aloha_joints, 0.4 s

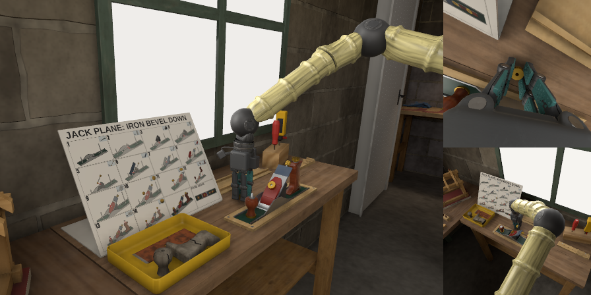R joints 112 31 35 80 -58 -55 -132, 869 -304 21, -1 0 -100, -34 -94 0, 19. Torso joints 681. Base. Camera 773 658 426, 17 -95 -26, -98 -18 3
[1.960, 0.542, 0.612, 1.396, -1.005, -0.963, -2.296, 0.17, 0.681, 0.000, 0.000, 0.000]

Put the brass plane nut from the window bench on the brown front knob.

[2.002, 0.554, 0.625, 1.412, -1.000, -1.004, -2.312, 0.08, 0.681, 0.000, 0.000, 0.000]
